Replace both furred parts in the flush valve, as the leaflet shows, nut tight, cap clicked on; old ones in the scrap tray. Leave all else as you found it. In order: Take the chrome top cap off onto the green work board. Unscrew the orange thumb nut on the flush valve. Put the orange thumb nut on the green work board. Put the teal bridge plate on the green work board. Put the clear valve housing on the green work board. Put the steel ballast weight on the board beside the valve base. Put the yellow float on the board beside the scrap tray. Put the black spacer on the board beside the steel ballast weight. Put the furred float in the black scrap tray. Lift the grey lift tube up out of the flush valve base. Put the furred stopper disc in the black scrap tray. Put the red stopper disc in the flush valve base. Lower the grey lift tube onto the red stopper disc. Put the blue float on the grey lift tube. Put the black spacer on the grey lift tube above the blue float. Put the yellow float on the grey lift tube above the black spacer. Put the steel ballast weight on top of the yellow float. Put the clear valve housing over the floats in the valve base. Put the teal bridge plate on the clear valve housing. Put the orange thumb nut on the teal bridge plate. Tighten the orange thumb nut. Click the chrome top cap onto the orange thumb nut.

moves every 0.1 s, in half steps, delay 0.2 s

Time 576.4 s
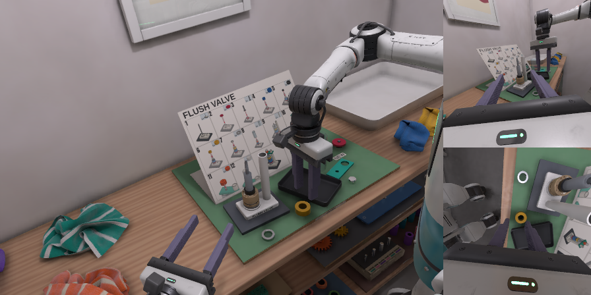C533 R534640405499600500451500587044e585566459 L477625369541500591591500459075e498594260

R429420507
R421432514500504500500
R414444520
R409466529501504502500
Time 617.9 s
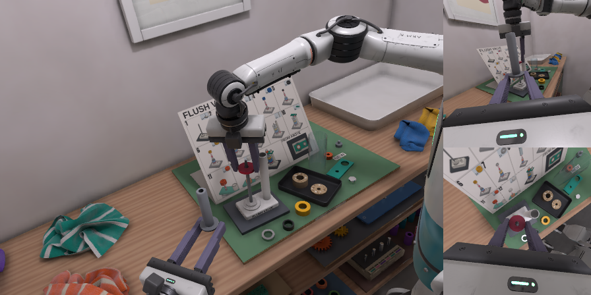C533 R498629414506596525597500475045e561557429 L477625369542500591591500458039e498594260

R500572500
R500572500
R500570500
R500566500
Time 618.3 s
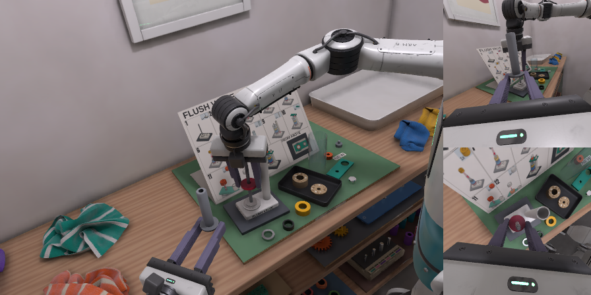C533 R498646414507597525597500475045e560565429 L477626369542500591591500458039e498594260

R500550500
R500532500
R500514500
hold
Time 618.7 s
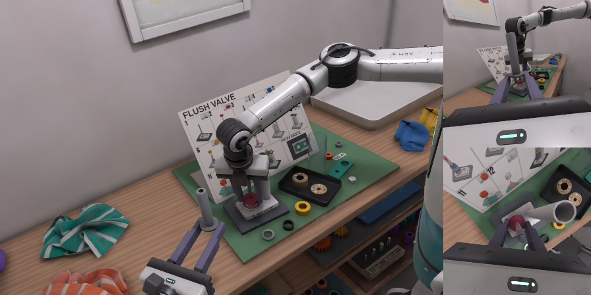C533 R498656414506597525597500475045e559571428 L477625369542500591591500458039e498594260

hold
R500500500500500500511
hold
hold
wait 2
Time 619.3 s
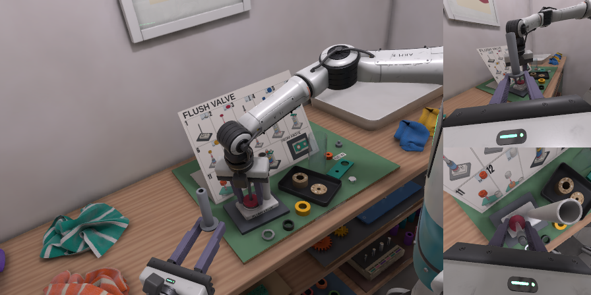C533 R498656414506596526597500475053e559571428 L477626369542500591591500458039e498594260

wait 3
R500484500
R500464500
R500434500e506456507
R500408500
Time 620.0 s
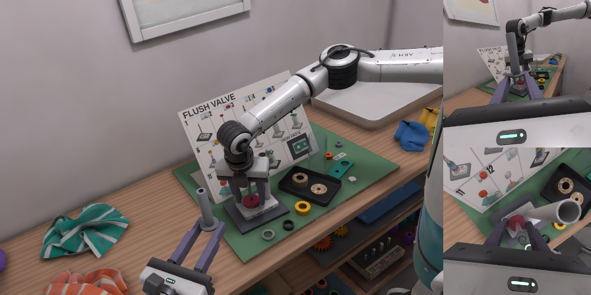C533 R498653414506597525597500475056e560569429 L477626369542500591591500458039e498594260

R500396500
R500394500498500499479 L501500502
R500394500 L507498517
R500396500496502501500 L516494535
